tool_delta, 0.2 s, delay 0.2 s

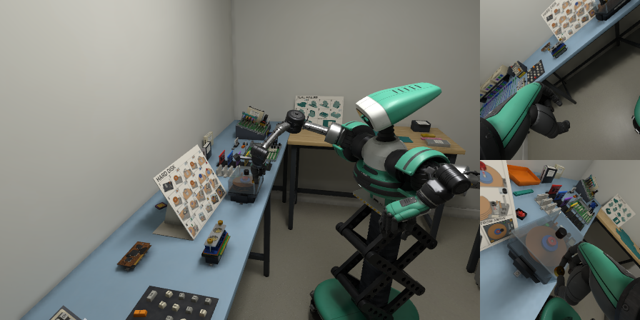R 57 655 1349, -1 100 0, 0 0 100, 7, tips 12 31 107, 18 61 109, 6 45 62, -10 43 56, -22 41 51. L 437 539 747, 1 100 1, 97 0 -24, 21, tips 15 -22 125, 15 -72 126, 7 -43 74, -10 -40 66, -21 -39 60. Base. Camera 762, -1 37 93, 100 2 0

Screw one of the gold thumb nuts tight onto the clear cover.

R500500499500500501505t500496500i500504500m500500500r500499500l501500500 L500499500500500500499t500500500i500500500m500500500r500500500l500500500
